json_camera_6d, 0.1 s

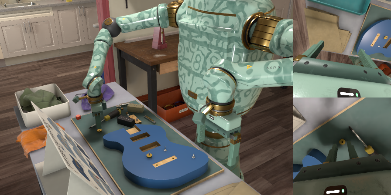R -224 123 1305, 4 90 44, -26 -42 87, 31. L 187 139 763, 3 89 45, -50 -37 78, 110. Base. Camera 733, -3 -90 -44
{"right": {"position": [-0.224, 0.123, 1.305], "rotation": [-0.964, 0.147, -0.222, -0.264, -0.416, 0.870], "gripper": 0.031}, "left": {"position": [0.187, 0.139, 0.763], "rotation": [-0.865, 0.248, -0.436, -0.501, -0.375, 0.780], "gripper": 0.110}, "base": [0.000, 0.000, 0.000]}

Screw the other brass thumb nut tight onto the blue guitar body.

{"right": {"position": [-0.224, 0.137, 1.314], "rotation": [-0.964, 0.144, -0.223, -0.264, -0.416, 0.870], "gripper": 0.031}, "left": {"position": [0.187, 0.139, 0.763], "rotation": [-0.865, 0.248, -0.437, -0.501, -0.375, 0.780], "gripper": 0.110}, "base": [0.000, 0.000, 0.000]}
